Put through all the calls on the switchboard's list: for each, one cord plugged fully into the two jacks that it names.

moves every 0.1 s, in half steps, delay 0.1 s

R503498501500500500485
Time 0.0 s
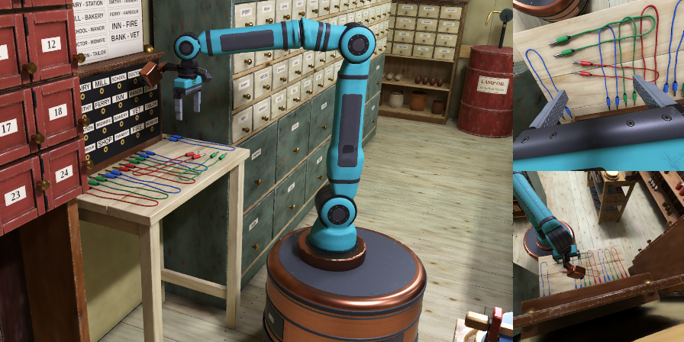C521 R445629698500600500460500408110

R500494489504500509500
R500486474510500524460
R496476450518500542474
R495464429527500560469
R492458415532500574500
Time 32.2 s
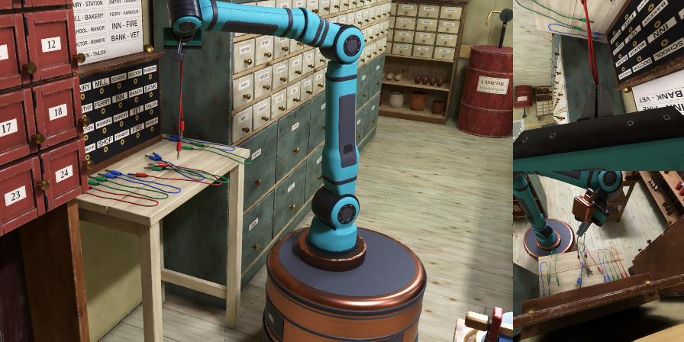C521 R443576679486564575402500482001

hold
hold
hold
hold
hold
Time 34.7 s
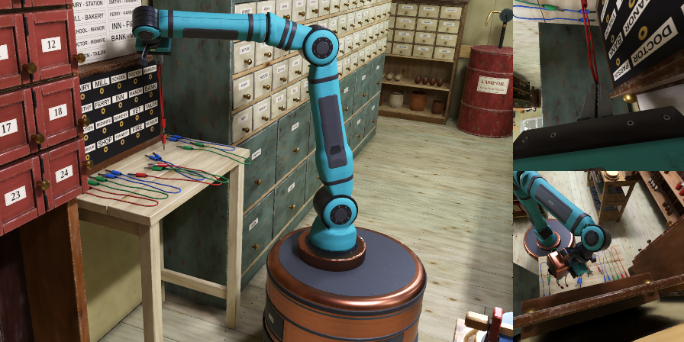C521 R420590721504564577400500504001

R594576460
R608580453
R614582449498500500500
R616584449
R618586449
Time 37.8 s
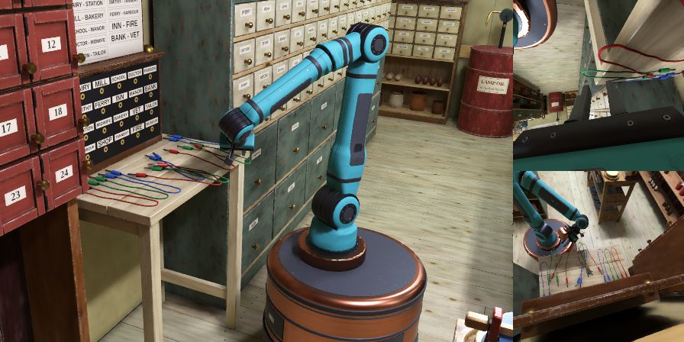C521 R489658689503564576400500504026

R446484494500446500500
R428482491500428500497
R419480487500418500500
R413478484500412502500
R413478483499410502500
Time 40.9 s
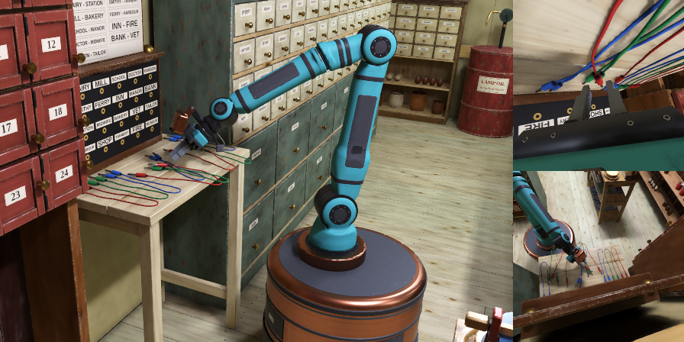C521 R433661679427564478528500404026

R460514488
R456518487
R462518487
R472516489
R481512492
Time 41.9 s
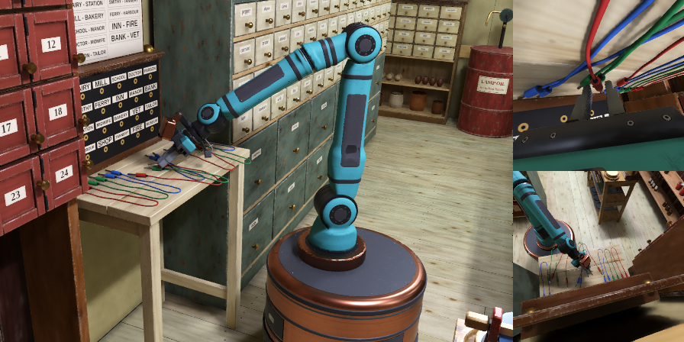C521 R424665676427564478529500404023

hold
hold
hold
hold
hold
R508484507499506502500
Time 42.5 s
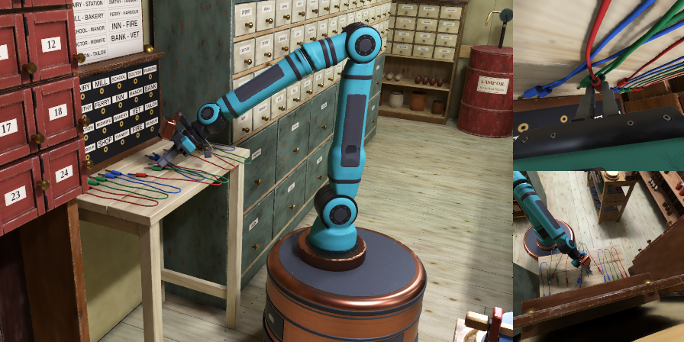C521 R424666676427565478529500404013

R515474513500514500500
R523472519500520500500
R525480523502522501500
R525490525502522500500
R523494525500524502500
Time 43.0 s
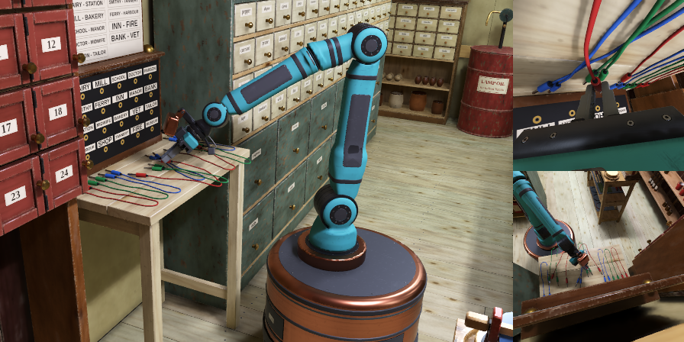C521 R427662679425565485519500402013

R524498525500524500500
R526500526500526500500
R531500530500528500500
R533498535500532500500
R536496538500534502500
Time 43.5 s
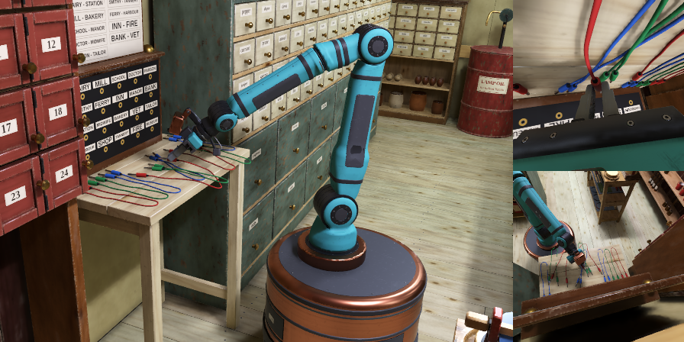C521 R431663684424565498503500400013

R538496540500538502500
R546498548500546502500
R553500554500550502500
R547512546500544500500
R536524535502532500500
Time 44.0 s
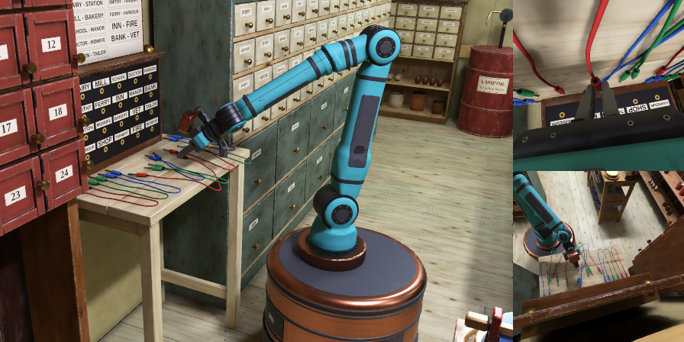C521 R439663692426564518476500403013

R520530519502518499500
R511528509502510499510
R505516502500504500505
hold
R502500499
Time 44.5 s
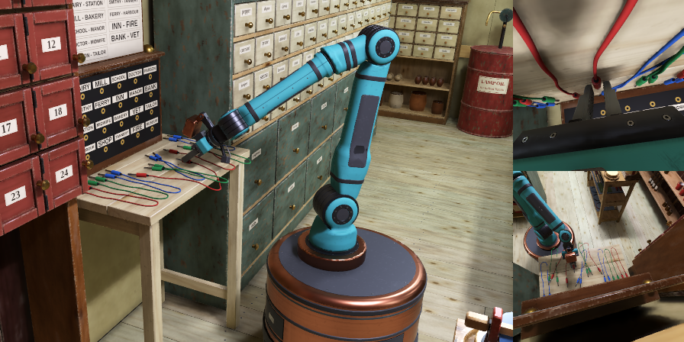C521 R443668696428564527465500406018

R502498499500500500512
hold
R500496500
hold
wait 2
R504494499
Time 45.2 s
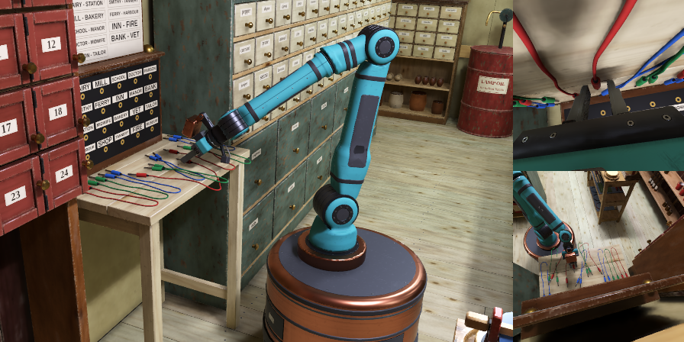C521 R443668696428564527465500406030

R505478492500498500497
R503460480500494500500
R485460454500488500500
R462470431500480500500
R439490411500474500500
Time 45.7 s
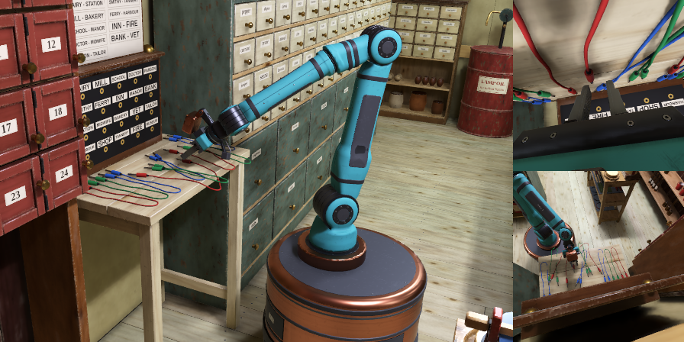C521 R441663690427564524469500405027

R429500403500470500500
R434504415498474501500
R449504432498478500500
R467502456
R481500475498490502500
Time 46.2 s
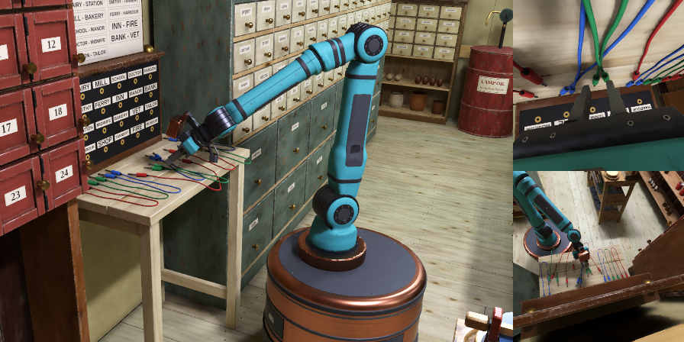C521 R430663676425565512484500401027

R492498487
hold
hold
R502498500500500500500
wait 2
R480498505
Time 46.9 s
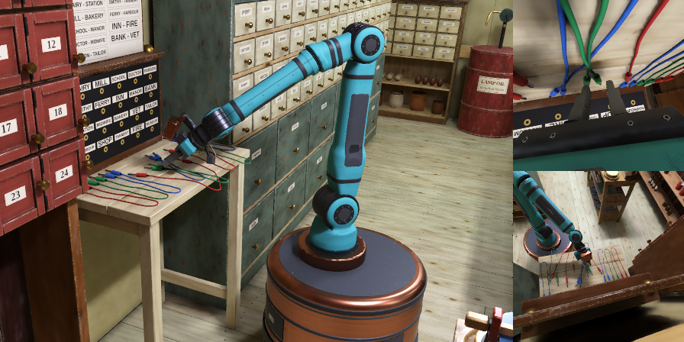C521 R428664674424564510487500401027

R457500508500500500496
R433504511
R423508514
R431512513500498500500
R447518509
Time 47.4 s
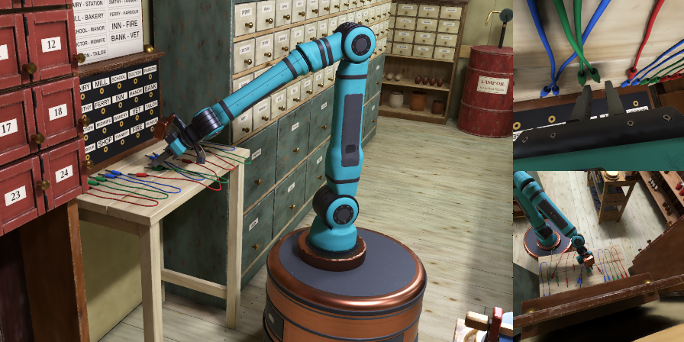C521 R418665675424565510487500401023

R472522505
R496522502
R516516500
R528508499
R534500496
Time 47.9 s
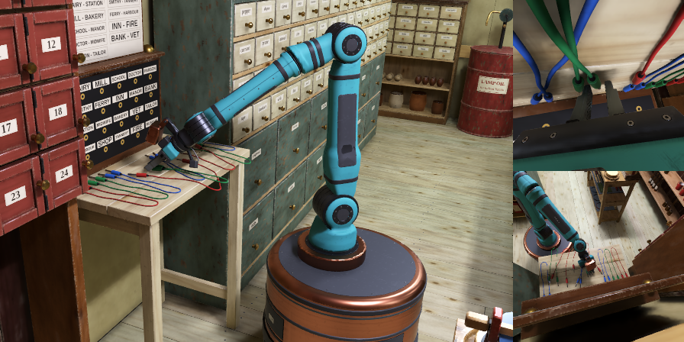C521 R414669676424564509488500401023

R536500496
R530498496
R524498499
hold
hold
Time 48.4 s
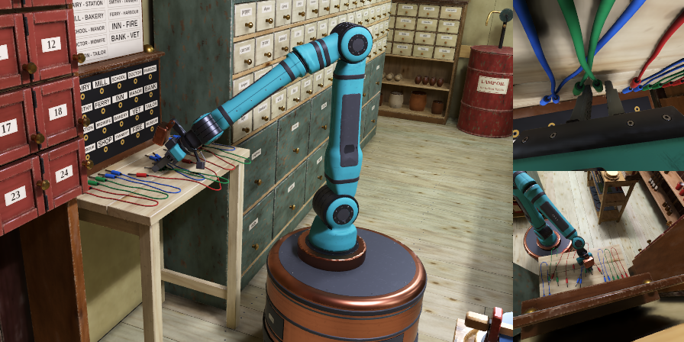C521 R420669675424564509488500401023

hold
R502498500500500500477
hold
hold
hold
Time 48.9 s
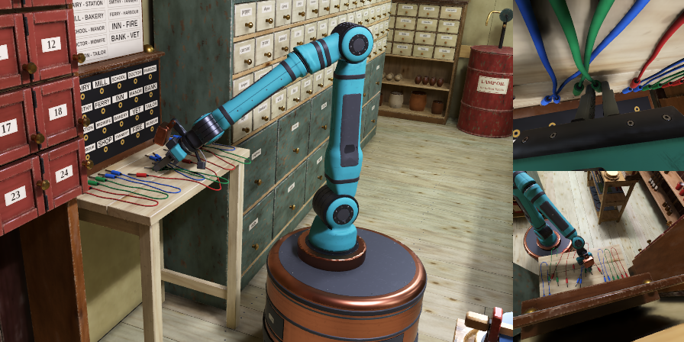C521 R420669675424564509488500401012

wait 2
R506472503500502500500
R509444507500506500500
R497408523500516502500
R479388539500526502500
R457376555500536500500
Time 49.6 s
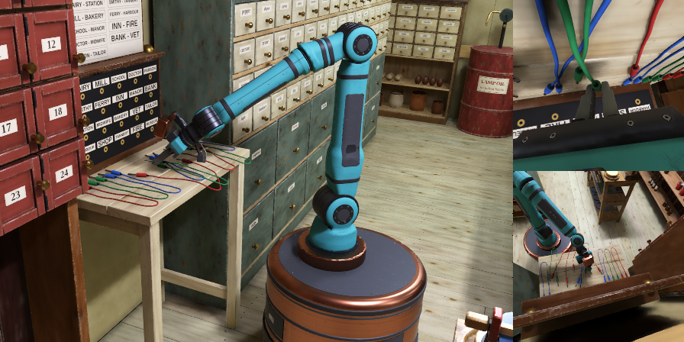C521 R420659677425564514482500402012

R442376563500540500500
R433390565500536500500
R426410561501530502500
R429438552503520501500
R436466540
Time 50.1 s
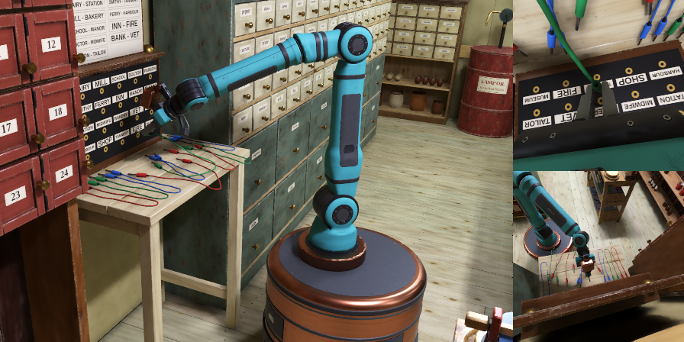C521 R408640688429565529462500408012

R455482528
R472492517501502502500
hold
hold
hold
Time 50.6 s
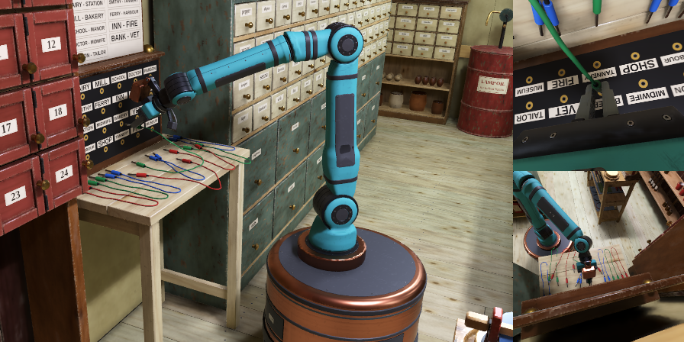C521 R401637692430564532459500409012

hold
hold
hold
hold
R492498506
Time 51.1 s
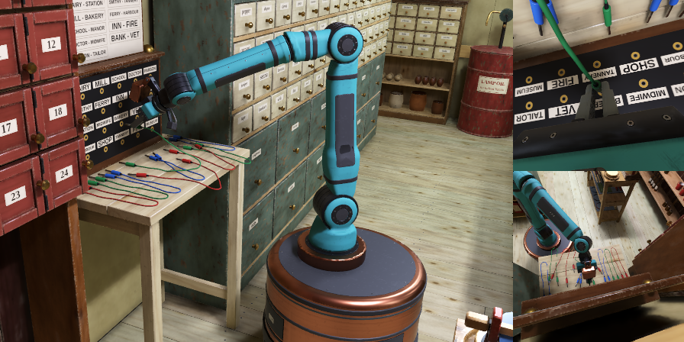C521 R401638692430564532459500409012

R481498511
R475498513
R475498513
R483496510
R488496508
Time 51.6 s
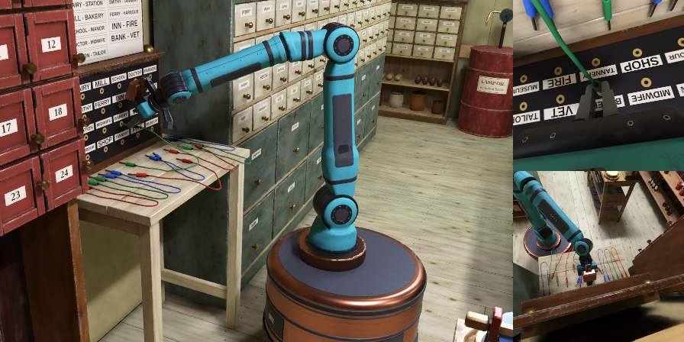C521 R397638694430564532459500409012

R494496505
hold
hold
hold
R490496507
R479496512
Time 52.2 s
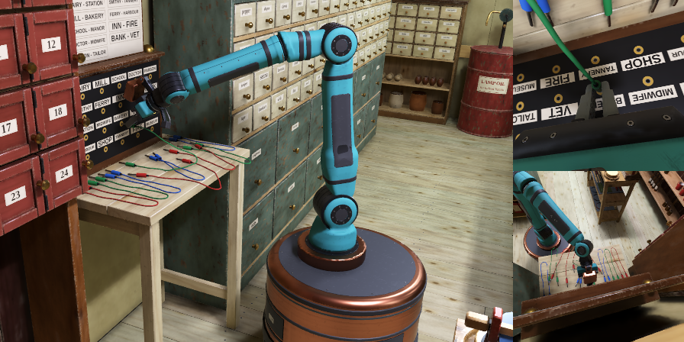C521 R395638695430564532459500409012

R467496515
R464496517
R469496514
R473496513
hold
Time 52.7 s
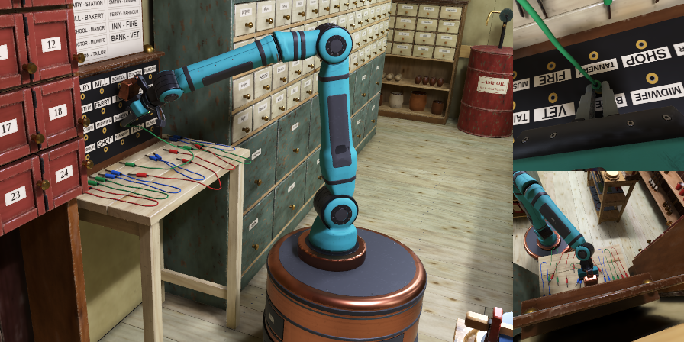C521 R390638697431565532458501409012

hold
hold
R495496503
R500496500499498503515
R502496499
hold
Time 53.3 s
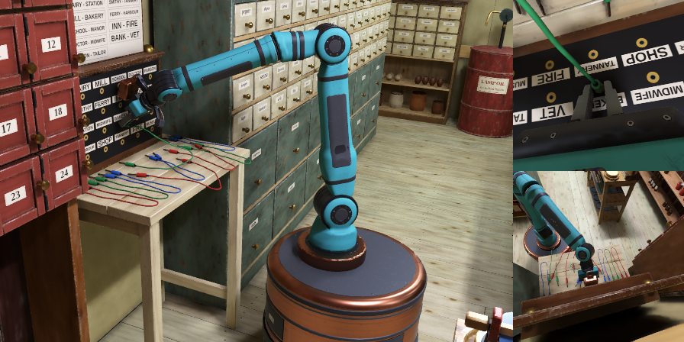C521 R390638697431565532459500409027

R506496499501500502500
R508496499
R525494491
R545490482
R568476471
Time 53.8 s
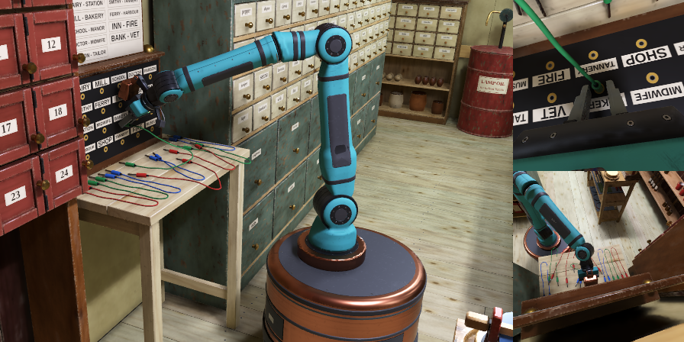C521 R391638697430564532458500409027

R582466463500500500491
R578464454
R566470442500498500487
R541494435500496500500
R521522429500494500500
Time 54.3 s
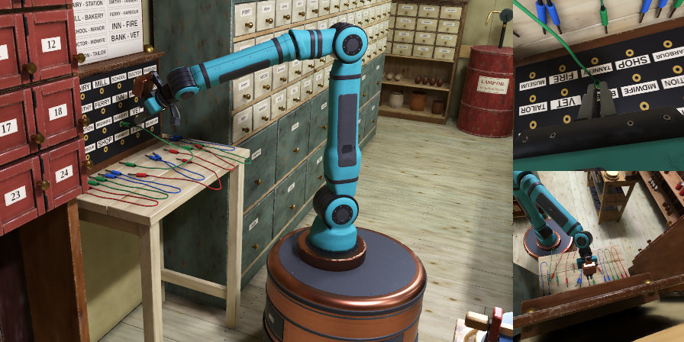C521 R405632688430564532459500409008

R501558434500494500500
R490588443500492500500
R487612455498492501500
R490622470498492501500
R496618484497492499500
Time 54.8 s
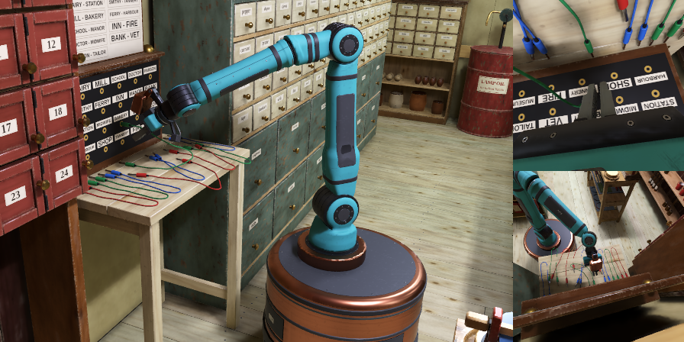C521 R404646677429564529463500407008

R499602498499492498500
R503572514
R507546525500496500500
R508520527
R508506523
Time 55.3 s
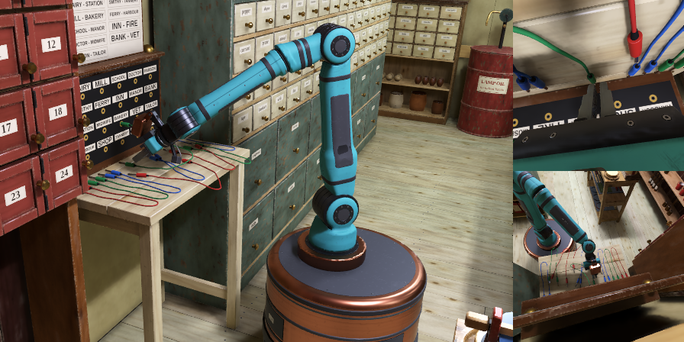C521 R404663678428564526467500406008

hold
hold
hold
hold
R492504507500504500515
R481512511500508500519
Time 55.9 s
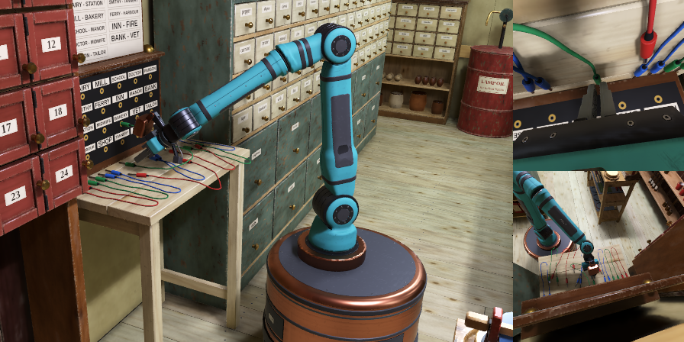C521 R404664679428564525467500406008

R472520516500510500500
R469522515
R475520514
R481516512
R486510508
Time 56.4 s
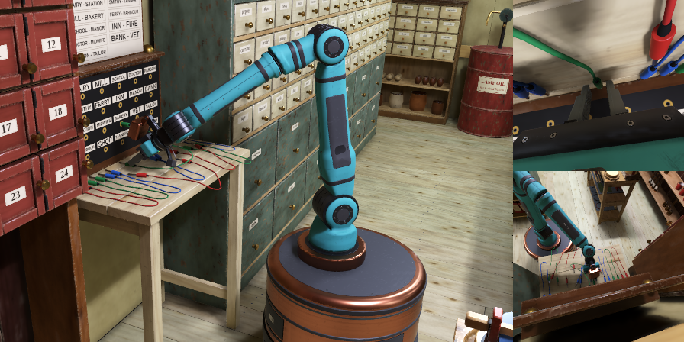C521 R399668682429564529463500407027

R491506506
hold
hold
hold
R503498501500502500473
